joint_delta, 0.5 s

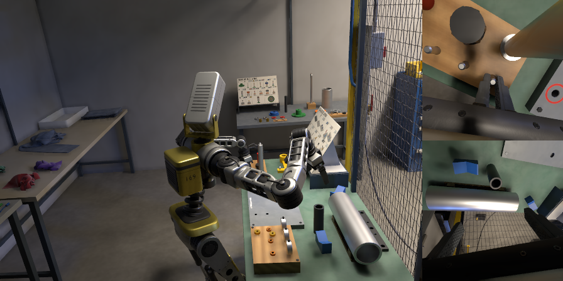R joints 100 84 -75 125 -91 91 -130, 392 -339 1099, 41 0 -91, 13 99 6, 110. L joints 42 59 -54 94 63 -72 14, 480 335 827, 23 -6 -97, -26 -97 0, 11. Torso joints 424. Base. Camera -523 -1325 1775, 39 85 -35, 89 -45 -10

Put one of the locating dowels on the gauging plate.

L519515513609502432575489
